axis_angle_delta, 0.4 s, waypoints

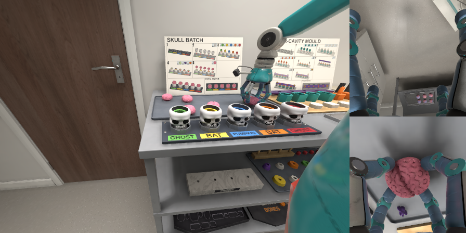R 282 -623 38, 0 0 -100, -15 -99 0, 46, tips 0 -29 122, 29 0 123, 0 30 123, -30 0 123. L 396 371 265, 0 0 -100, 0 -100 0, 126, tips 0 73 123, 73 0 123, 0 -73 123, -73 0 123. Base. Head -41 29. Camera 145 -60 213, 66 -58 -48, -66 -75 0

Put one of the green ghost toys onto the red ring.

right position: 0.3 1.1 -1.4; rotation: 0.99 -0.06 -0.11 0.2; gripper: 3.1; thumb: 0.0 1.2 -0.4; index: -1.9 0.0 -0.7; middle: 0.0 -1.8 -0.7; ring: 1.9 0.0 -0.7
left position: 0.0 0.0 0.0
base: 0.0 0.0 0.0
